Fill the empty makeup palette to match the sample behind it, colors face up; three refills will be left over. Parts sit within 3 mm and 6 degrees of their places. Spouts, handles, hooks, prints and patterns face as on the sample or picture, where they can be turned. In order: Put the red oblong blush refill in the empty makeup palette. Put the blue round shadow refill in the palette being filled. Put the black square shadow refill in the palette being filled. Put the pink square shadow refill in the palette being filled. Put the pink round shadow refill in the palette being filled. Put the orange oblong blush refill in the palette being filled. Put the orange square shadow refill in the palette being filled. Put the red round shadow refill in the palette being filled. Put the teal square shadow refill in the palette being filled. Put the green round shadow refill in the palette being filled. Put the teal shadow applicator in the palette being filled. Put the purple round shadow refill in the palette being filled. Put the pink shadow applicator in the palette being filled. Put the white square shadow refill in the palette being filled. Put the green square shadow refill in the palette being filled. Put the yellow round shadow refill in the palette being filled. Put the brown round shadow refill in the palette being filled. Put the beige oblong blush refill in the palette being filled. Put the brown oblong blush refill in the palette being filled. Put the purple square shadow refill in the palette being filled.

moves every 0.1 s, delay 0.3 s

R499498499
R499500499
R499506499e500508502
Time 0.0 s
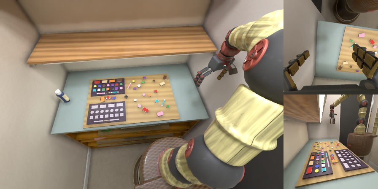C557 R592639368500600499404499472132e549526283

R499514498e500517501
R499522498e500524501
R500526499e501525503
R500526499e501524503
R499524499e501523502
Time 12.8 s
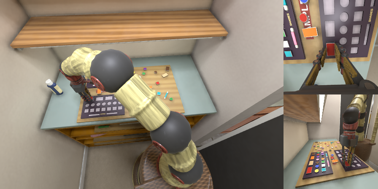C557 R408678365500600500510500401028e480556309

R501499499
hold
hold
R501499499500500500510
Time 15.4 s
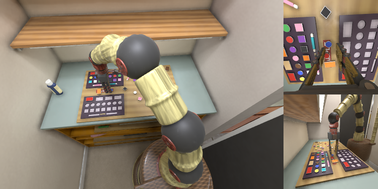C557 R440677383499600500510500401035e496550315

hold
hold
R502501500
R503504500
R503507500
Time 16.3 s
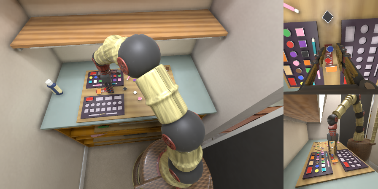C557 R442680384500600500510500401035e497551317

hold
R501498500500500500492
hold
hold
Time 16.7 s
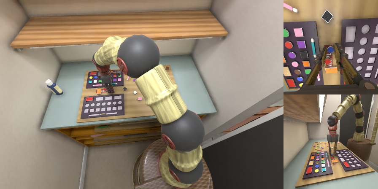C557 R442681384500600500510500401024e497551317

R501498499500500500494
R501497499
R501492499
R501486498
R498481495
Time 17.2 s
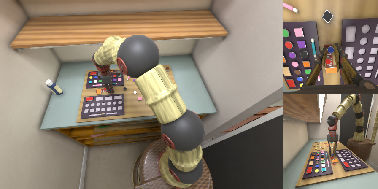C557 R442681384500600500510500401023e497551317

R494481490
R485486483
R477491475
R471495468
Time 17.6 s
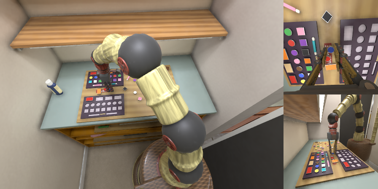C557 R442676383500600500510500401023e498549315

R468497463
R467498461
R467499462
R470500467
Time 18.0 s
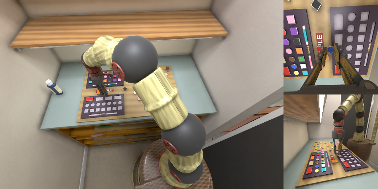C557 R432673373501600500510500401023e495548310

R475503472
R483504480
R490503487
R496501494
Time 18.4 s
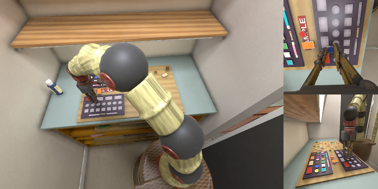C557 R419674359501600500510500401023e489548305

R499499497500500501500
hold
hold
hold
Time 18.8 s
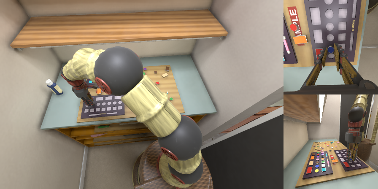C557 R415676355501600500510500401023e486549303

R501501500
R501504500
R502507500
R502507499
R502506499
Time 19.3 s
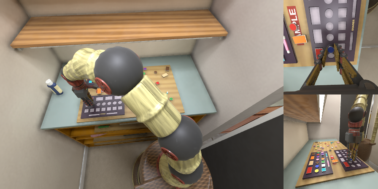C557 R415676355500600500510500401023e486549303

R501504499
hold
hold
R501499499500500500510
